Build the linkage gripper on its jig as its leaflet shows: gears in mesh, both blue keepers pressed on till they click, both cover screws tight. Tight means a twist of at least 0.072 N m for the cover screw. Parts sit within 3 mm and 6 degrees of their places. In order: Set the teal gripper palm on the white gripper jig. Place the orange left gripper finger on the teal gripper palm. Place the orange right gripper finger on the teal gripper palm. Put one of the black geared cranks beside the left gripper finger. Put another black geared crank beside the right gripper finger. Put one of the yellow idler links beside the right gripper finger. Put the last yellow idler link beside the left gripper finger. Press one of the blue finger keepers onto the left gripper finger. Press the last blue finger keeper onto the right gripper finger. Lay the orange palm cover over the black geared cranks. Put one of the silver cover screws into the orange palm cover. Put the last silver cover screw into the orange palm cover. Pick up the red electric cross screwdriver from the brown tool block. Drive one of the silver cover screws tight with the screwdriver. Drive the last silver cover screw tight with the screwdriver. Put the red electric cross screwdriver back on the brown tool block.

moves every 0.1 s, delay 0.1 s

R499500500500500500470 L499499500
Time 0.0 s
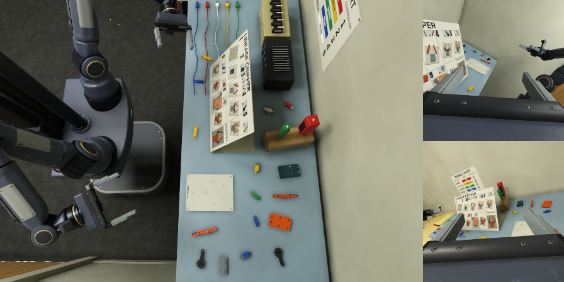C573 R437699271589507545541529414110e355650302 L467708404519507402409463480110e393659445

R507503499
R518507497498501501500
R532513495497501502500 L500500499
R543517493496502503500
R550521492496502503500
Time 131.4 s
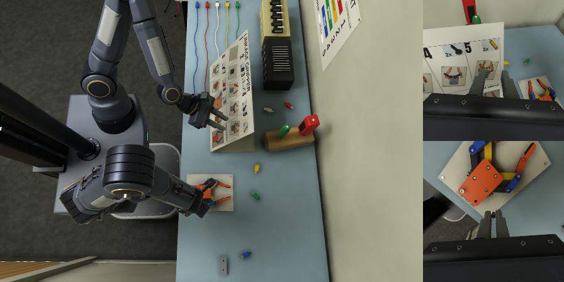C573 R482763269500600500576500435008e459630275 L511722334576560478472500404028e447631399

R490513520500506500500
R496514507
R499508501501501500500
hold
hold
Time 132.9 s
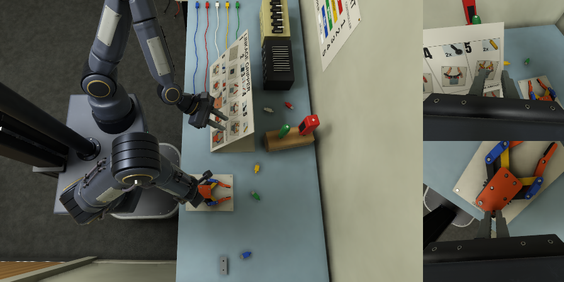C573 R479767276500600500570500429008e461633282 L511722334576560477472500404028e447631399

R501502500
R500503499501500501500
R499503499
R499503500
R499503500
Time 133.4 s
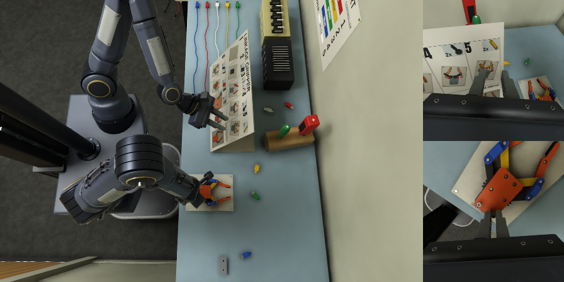C573 R480769276499600501570501429008e462634281 L511722334576560477472500404028e447631399

R499505500
R499507500
R499507500
hold
hold
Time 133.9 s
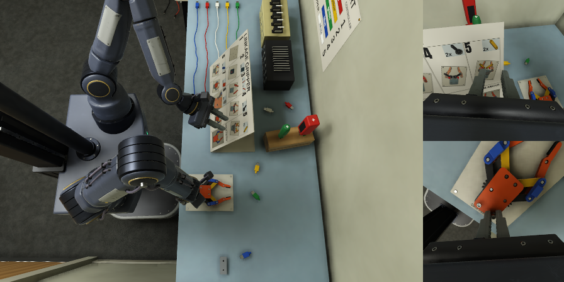C573 R479770276499600501570501429008e463635281 L511722334576560477472500404028e447631399

R499501500
R499499500
R498498500
hold
R498498499
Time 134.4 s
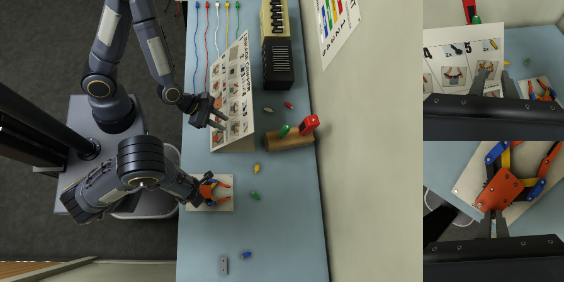C573 R479769276499600501570501429008e463634281 L511722334576560478472500404028e447631399

hold
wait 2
R499501500
R499503500
R500504500
R500504500
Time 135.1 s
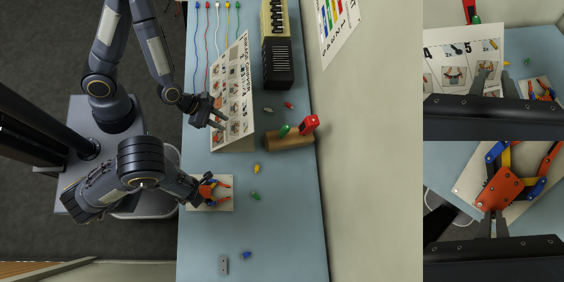C573 R479770276499600501570501429008e463635281 L511721334576560477472500404028e447631399

hold
hold
hold
R499500499500500500516 L499486500
R499498499 L499472500
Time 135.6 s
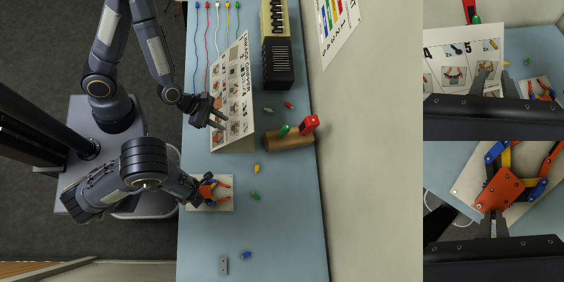C573 R479771276499600501570501429008e464635280 L511722334576560477472500404028e447631399

R498488500 L499458500
R498475500e477481503 L499453500
R499461500e463473504 L498459499
R500451500e452469504 L499469498
R499447500 L499485499
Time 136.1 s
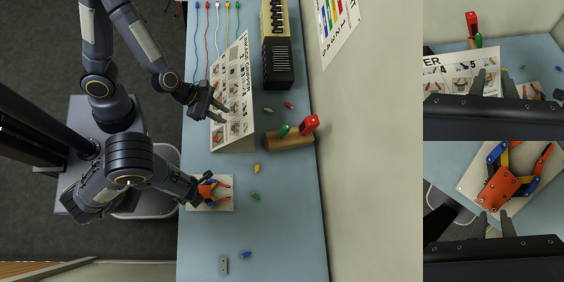C573 R479762276499600501570501429024e455628281 L511703334577560478472500404028e427621396

R500445500
R499446500
R500446500
R499447499
R499451499
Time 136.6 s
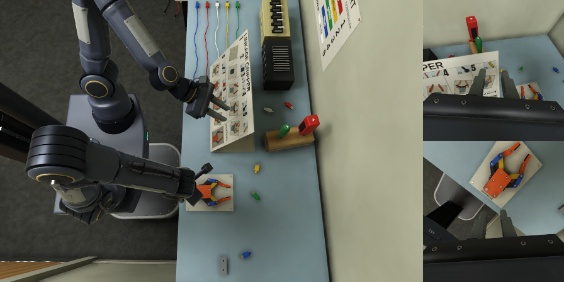C573 R479734276499600501570501429024e428616278 L511699334576560477472500404028e424620396

R499461500
R499473500
R500486500
hold
R499499499
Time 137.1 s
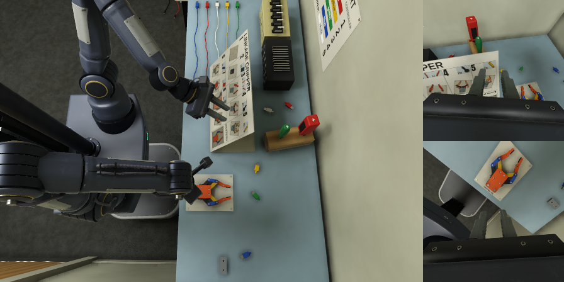C573 R479716276499600501570501429024e415613271 L511699334576560477472500404028e424620396

hold
hold
hold
R498500501
L499500501
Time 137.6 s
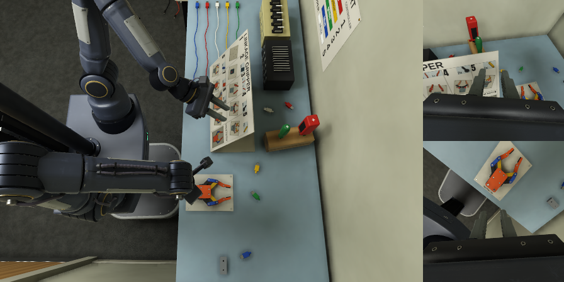C573 R479716276499600501570501429024e415613271 L511699334576560478472500404028e424620396

hold
hold
hold
B501502500
B504508500
B509517500
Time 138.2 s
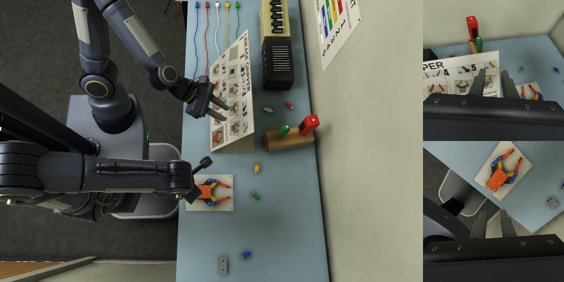C573 R479716276499600501570501429024e415613271 L511699334576560478472500404028e424620396

B514527500
B519537500
L500500503 B523544500
B526550500
B529556500
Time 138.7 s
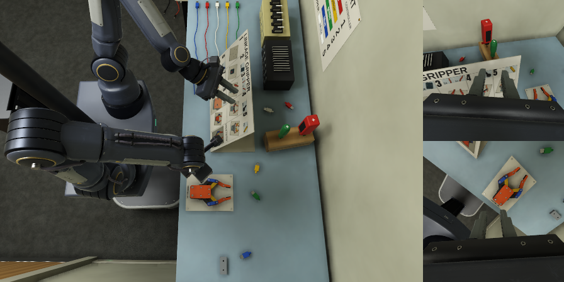C573 R487716294499600501570501429024e423613286 L520699352577560478472500404028e431620411

B531560501
B532562501
B532563500
B532562500
B530559500
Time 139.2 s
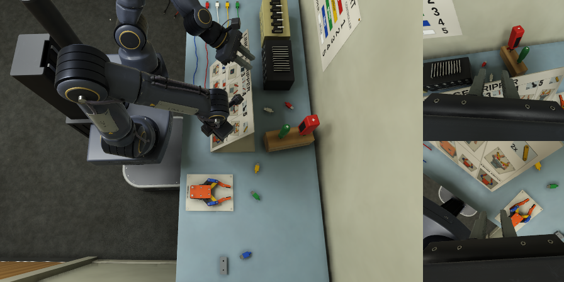C573 R503716327499600501570501429024e438613318 L535699384576560478472500404028e446620443

B529557500
B527553500
B523545501
B520538501
B516530500
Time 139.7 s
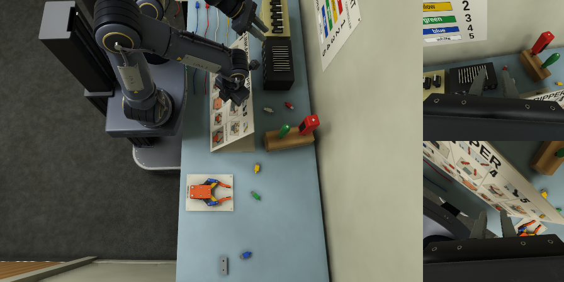C573 R516716354499600501570501429024e451613346 L548699412576560478472500404028e459620471

B510520500
B505511500
hold
hold
hold
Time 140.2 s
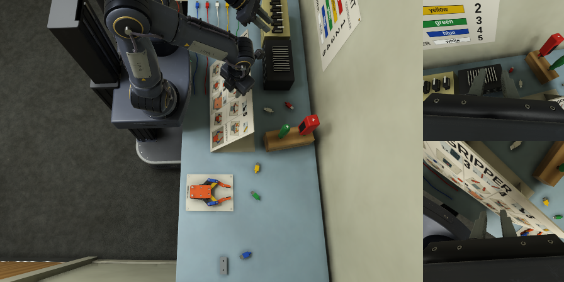C573 R519716361499600501570501429024e456613356 L551699419577560478472500404028e464620481

hold
hold
hold
hold
R503492498500496500540
R508485497500491500540
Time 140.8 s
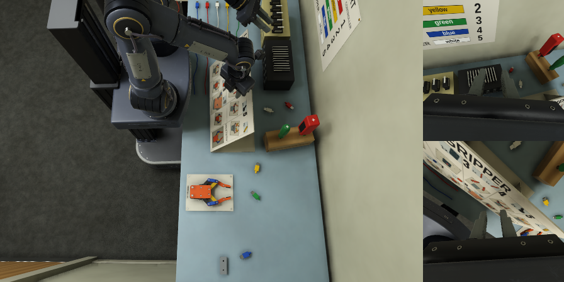C573 R519716361499600501570501429024e456613356 L552699419577560478472500404028e464620481

R513483495500485500540
R516485494500482500540
R517490493500481500540
R518495494500480499534
R518498494500480499500
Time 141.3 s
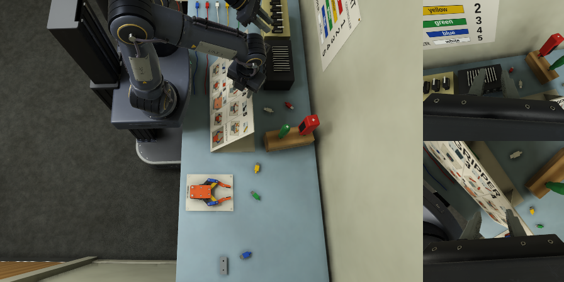C573 R526709359498600501586502449052e459613353 L552699419577560478472500404028e464620481

R518499493500480499500
R518499493500480500500
R518499493500481500500
R517499494500481500500
R517499494500481499500
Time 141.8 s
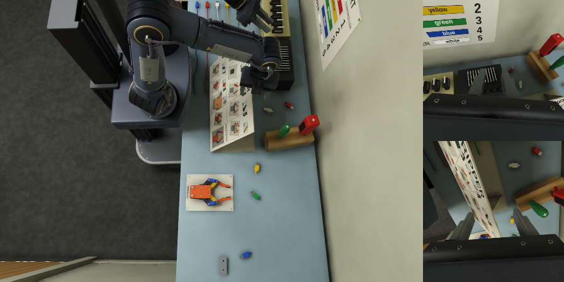C573 R536709356498600500598502483072e467614353 L552699419577560478472500404028e464620481

R518499493500480499500
R518500493500480499500
R518500494500481500500
R517499494500481500500
R518499494500480499500
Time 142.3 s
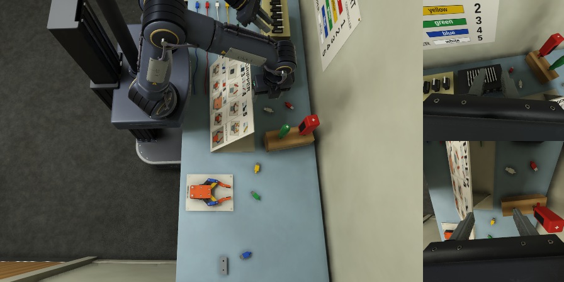C573 R546709352499600500598501518072e476617353 L552699419577560478472500404028e464620481

R518499493500480499500
R518499493500481499500
R518499493500480500500
R518500494500480500500
R517500494500481499500
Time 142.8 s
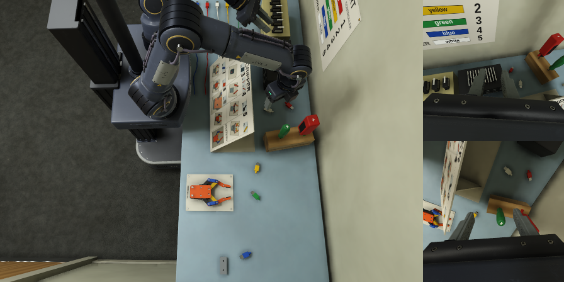C573 R556709349499600500586501552072e484620351 L552699419577560478472500404028e464620481

R517501494500481499500
R518501493500481499500
R518503493500481500500
R518503493500480500500
R517504494500480500500
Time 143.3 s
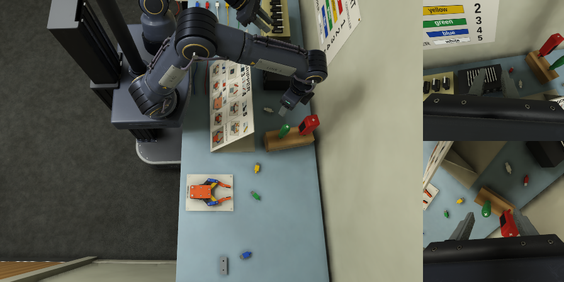C573 R566710346500600500563500578072e492624349 L552699419577560478472500404028e464620481

R518504494500480499500
R517505494500481499500
R517506494500481499500
R518506494500481500500
R518506494500481500500
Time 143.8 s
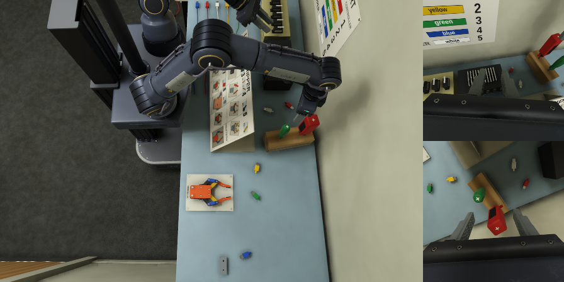C573 R575713343500600500531500595072e500630347 L552699419577560478472500404028e464620481

R518506493500480500500
R517506493500480499500
R517505494500481499500
R516505494500482499500
R513504496500486500500
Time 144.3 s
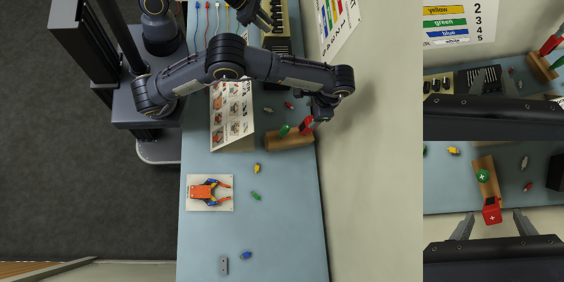C573 R585716339500600500496500600072e509638344 L552699419577560478472500404028e464620481

R508503497500491500500
R504501498500495500500
hold
hold
hold
